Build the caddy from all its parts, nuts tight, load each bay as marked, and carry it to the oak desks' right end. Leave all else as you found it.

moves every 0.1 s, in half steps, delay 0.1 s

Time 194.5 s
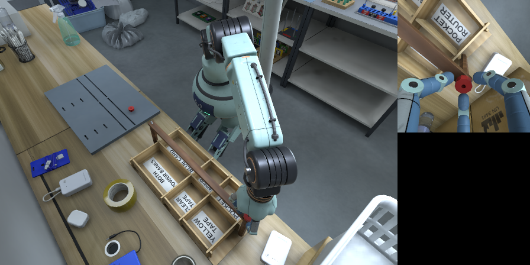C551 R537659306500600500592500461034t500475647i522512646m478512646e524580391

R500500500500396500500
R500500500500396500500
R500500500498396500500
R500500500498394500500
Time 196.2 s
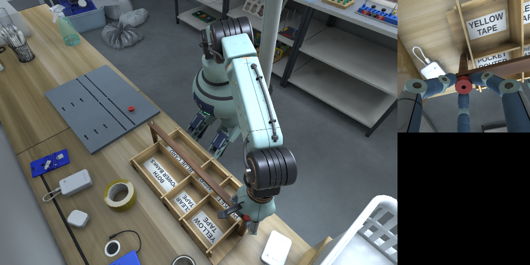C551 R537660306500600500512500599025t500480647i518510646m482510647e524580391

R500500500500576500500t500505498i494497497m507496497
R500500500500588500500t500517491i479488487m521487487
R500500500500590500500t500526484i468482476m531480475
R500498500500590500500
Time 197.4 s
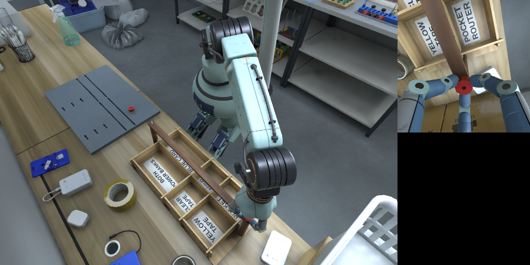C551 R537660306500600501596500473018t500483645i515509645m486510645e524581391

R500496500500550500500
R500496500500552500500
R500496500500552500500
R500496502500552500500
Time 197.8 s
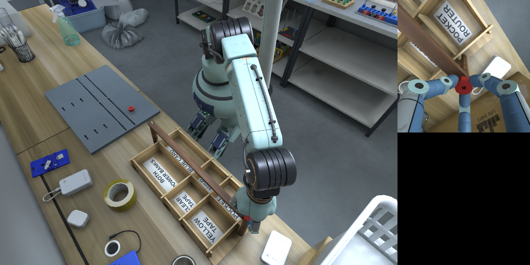C551 R537660306500600500579500439018t500483645i515509645m486510645e524581391

R500496502500552500500
R500496500500550500500
R500496500500552500500i467479472m531476472
R500496500500552500500
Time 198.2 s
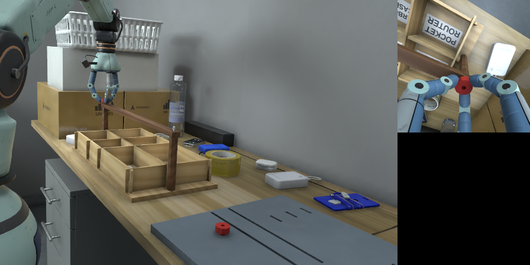C511 R430533561500600500464500593018t500483645i515509645m486510645e429453475

R500496500500550500500
R500496498500550500500
R500496498500552500500
R500496498500552500500
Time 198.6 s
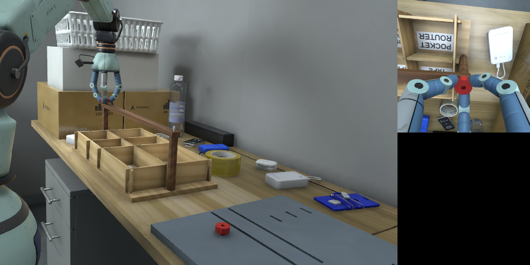C511 R430533561500600500497500600018t500482645i515509645m486509645e429453475

R500496500500550500500
R500496500500552500500
R500496500500552500500
R500496498500552500500
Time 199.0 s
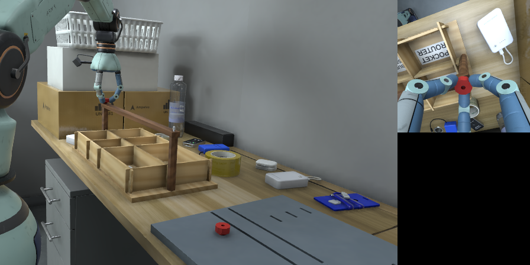C511 R430533561500600500535500594018t500482645i515508645m486509645e429453475

R500496498500552500500
R500496500500552500500t500529481m530475471
R500496500500552500500
R500496500500552500500
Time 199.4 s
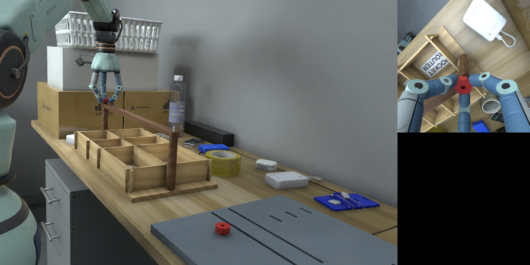C511 R430533561500600500568500574018t500482645i515508645m486509645e429453475

R500496500500550500500
R500496498500536500500
R500496498500524500500
R500496500500520500500i466482472m528474472
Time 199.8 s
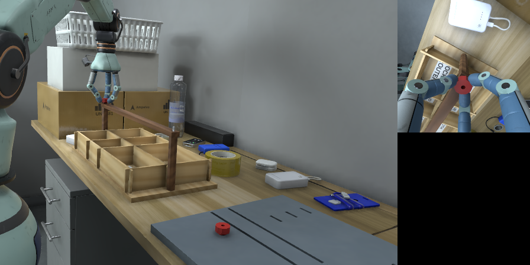C511 R430533561500600500587500550019t500482646i516507645m487510645e429453475

R500496500500518500500
R498496500500518500500
R498496498500518500500
R500496498500518500500i465484472m527473472
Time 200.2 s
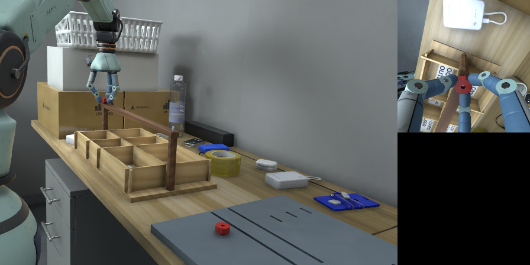C511 R430533561500600500593501538019t500482646i516506645m487510645e429453475

R500496500500518500500
R500496500500518500500
R500496500500518500500
R500500500500496500500
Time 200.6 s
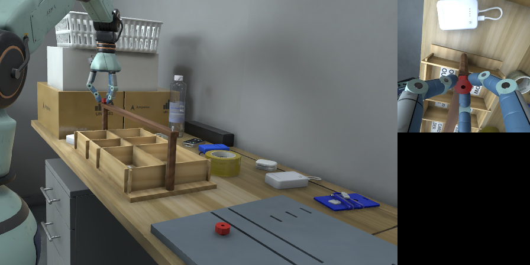C511 R430533561499600500597501524019t500482646i516506645m487510645e429453475

Ri465485473m527472473
hold
hold
hold
R500500498500516500500t501530481m526471473
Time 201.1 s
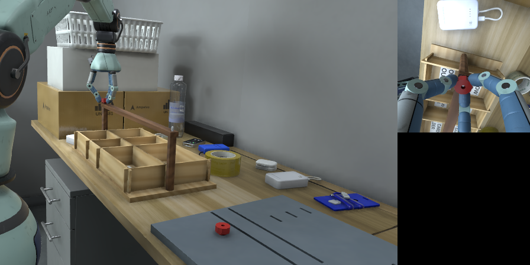C511 R430533561499600500595501530018t500482646i516507645m487509645e429453475

R500498498500530500500
R500498500500534500500
R500500500500532500500t501530481i463484472m528479475
R500498500500522500500t501529481i463482470m529486477
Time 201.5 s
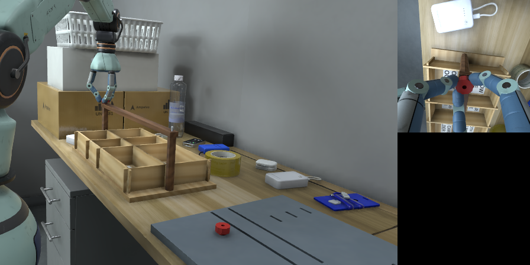C511 R429533561499600500599501511018t500484645i517508645m485494642e429453475

Rt500523485i467477471m526502484
Rt500512494i486484487m523504490
Rt500485510i519506513m490516511
Rt500483510i523508516
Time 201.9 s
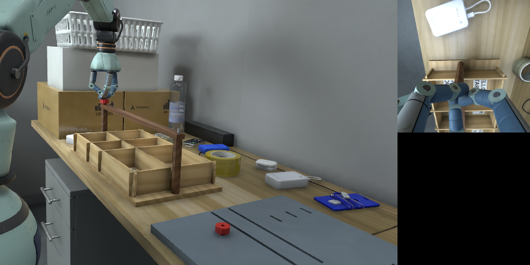C511 R429532561499600500600501504002t500500639i489505633m491489639e429453475

Rt500485507
R502502498500500500500i515504507
Ri508497502
Rm495514506
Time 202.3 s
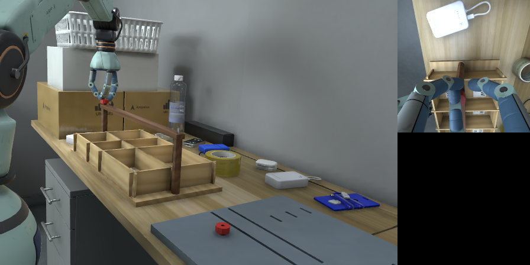C511 R429532561499600501600501504013t500487645i511511646m488492641e429453475

Rt500497501m493515506
Rt500498501m492517507
R504502499m490517507
R504492499m488518507
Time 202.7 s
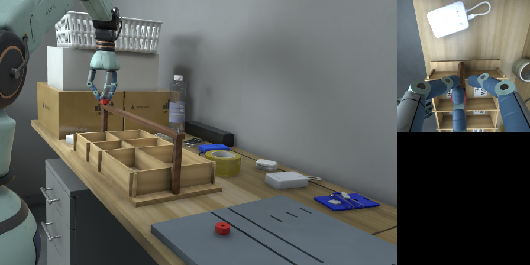C511 R429531561499600500600501504012t500484646i514508646m490499642e429453475

R504482499m488519507
R502476500m490519506
R500478500m492514504
R500486500m502498500
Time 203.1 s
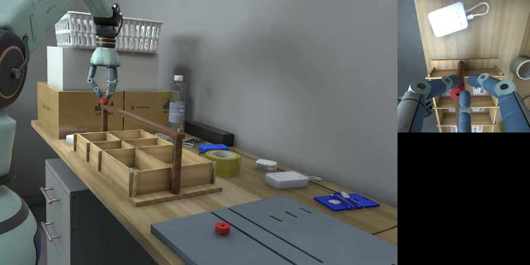C511 R429527561499600500600501504023t500484646i514508646m481518649e429452475

Rm505490498
Rm506489497
Rm504493498
R500500500500498500500t500491500i508504500m494501499
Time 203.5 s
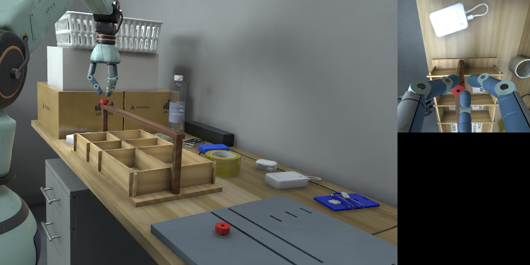C511 R429526561499600500600501504018t500484647i514508646m485510647e429452475

R500500498500492500500t500488500i511506500m490505499
R499500496500486500500t500489500
R501500496500484500500
R501500496500484500500t500498500
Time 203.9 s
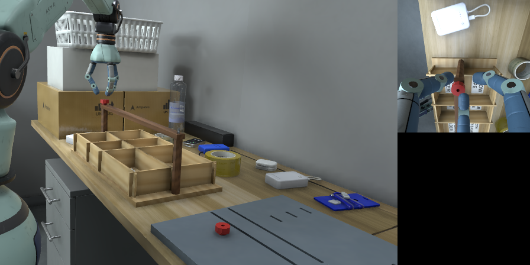C511 R429526561499600500599501511039t500472647i523513646m476514646e429451474

R501500496500484500500
R499500496500484500500
R502500498500484500500
R502500498500484500500
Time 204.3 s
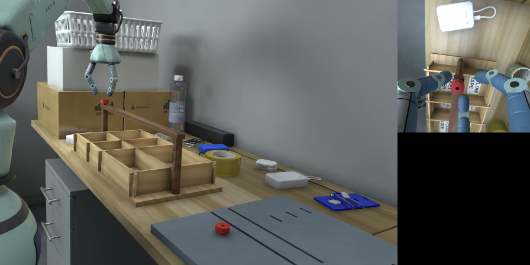C511 R429526560499600500597501523041t500471647i525514646m475515646e429450473

R501500496500484500500
R499500496500484500500
R499500496500484500500
R501500496500484498500
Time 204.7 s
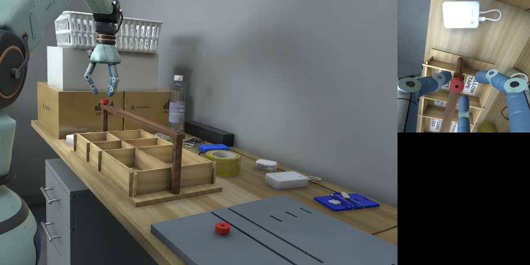C511 R430526559499600500593501536041t500471647i525514646m475515646e429449473

R502500498500484498500
R500500498500484500500
R499502496500484500500
R501500496500484500500
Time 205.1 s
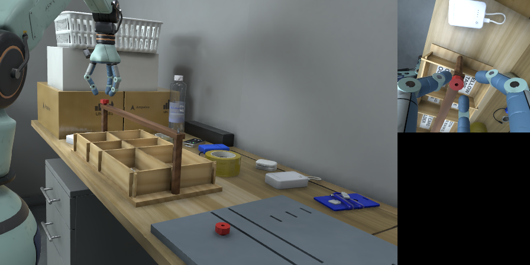C511 R430526559500600500589500546041t500471647i525514646m475515646e429449472

R501500496500484500500
R501500496500484500500
R499500496500484500500
R500500498500484500500
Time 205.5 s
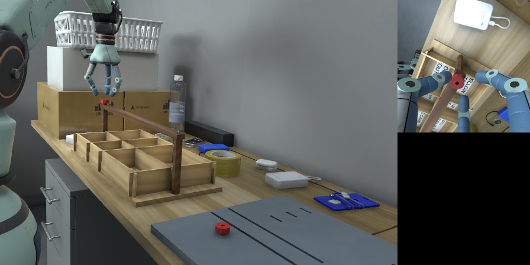C511 R430526558500600500582500558041t500471647i525514646m475515646e429448472

R502500498500484500500
R501500496500484500500
R501500496500484500500
R499500496500484500500
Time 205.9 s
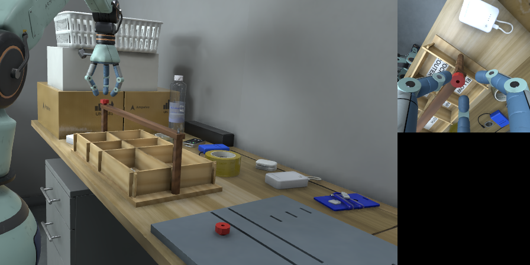C511 R430526557500600500575500566041t500471647i525514646m475515646e429447471

R499500496500484500500
R500500498500484500500
R502500498500484500500
R501500496498484500500
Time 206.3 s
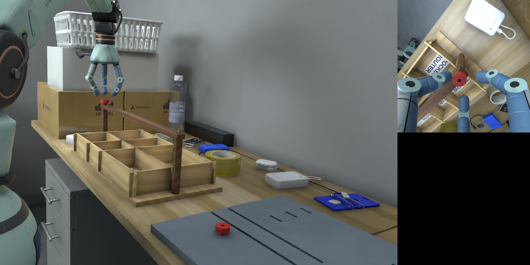C511 R430526556500600500566500575041t500471647i525514646m475515646e430446470

R501500496500484500500
R499500496500484500500
R501500496500484500500
R502500498500484500500
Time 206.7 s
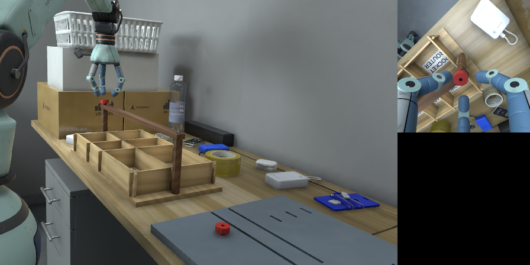C511 R430526555500600500556500583041t500471647i525514646m475515646e430445470

R502500498500484498500
R499500496500484498500
R499500496500484500500
R501500496500486500500
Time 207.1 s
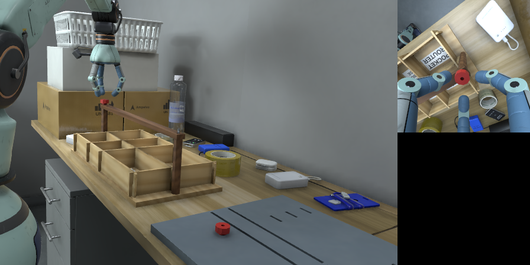C511 R430526555500600500546500589041t500471647i525514646m475515646e430445469

hold
R500500500500498500500
hold
hold
R500508500
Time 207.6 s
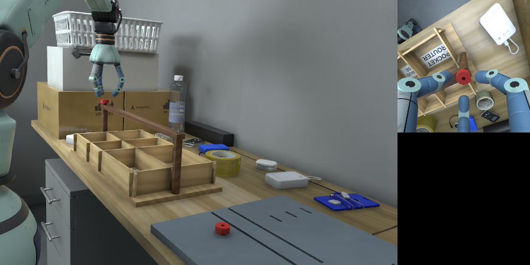C511 R431526554500600500542500591041t500471647i525514646m475515646e430444469

R500516500
R500520500
R500520500
R500518500
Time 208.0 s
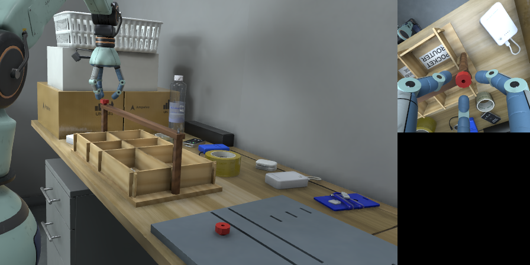C511 R431530554500600500542500591041t500471647i525514646m475515646e430445470

R500516500
R500510500
hold
R500500500498500502500
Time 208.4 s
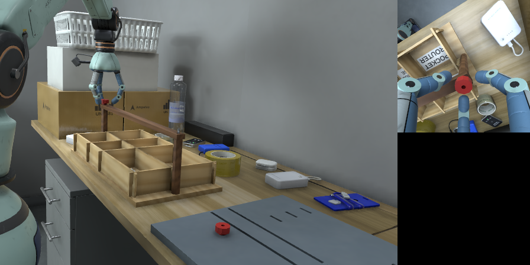C511 R431533554500600500542500591041t500471647i525514646m475515646e430446470

hold
R500500500500500500500
hold
R498500500
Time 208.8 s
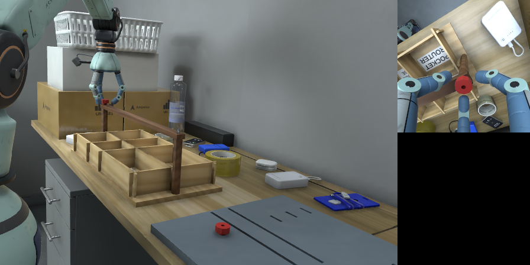C511 R431533554500600499542501591041t500471647i525514646m475515646e430446470

hold
hold
Rt500512500i490495500m509494500
hold
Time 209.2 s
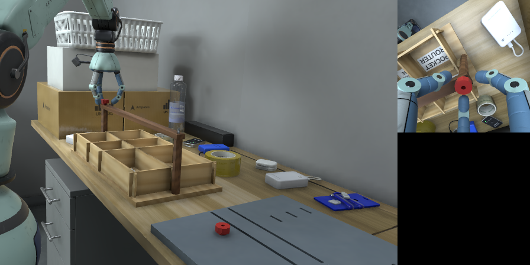C511 R430533554500600500542501591038t500473647i523513647m476514646e430446471

Rt500508500i491495500m509494500
Rt500508497i490494496m510494496
Rt500519489i478487485m523487485
Rt500528482i467481473m533481473
